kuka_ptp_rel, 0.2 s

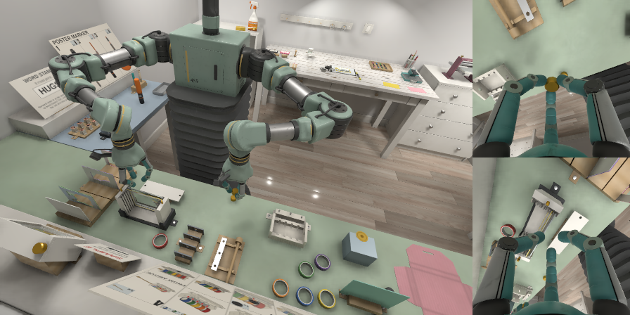R joints 91 22 -96 93 -122 99 39, 524 -73 155, 3 1 -100, -100 -1 -3, 26, tips 0 -21 146, 18 10 146, -18 11 147. L joints 84 52 -90 114 -129 106 -55, 449 256 144, 1 0 -100, 11 -99 0, 20, tips 0 19 146, 14 -9 146, -15 -10 145. Torso joints 417. Base. Camera 911 360 742, -71 -17 -68, -29 95 6

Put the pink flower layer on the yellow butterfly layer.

R: PTP_REL {A1 0.28, A2 7.08, A3 -0.42, A4 8.14, A5 -0.72, A6 -0.11, A7 1.15}
L: PTP_REL {A1 -0.04, A2 0.09, A3 0.01, A4 -0.08, A5 0.04, A6 -0.08, A7 -0.12}
L: GRIP(5.2)
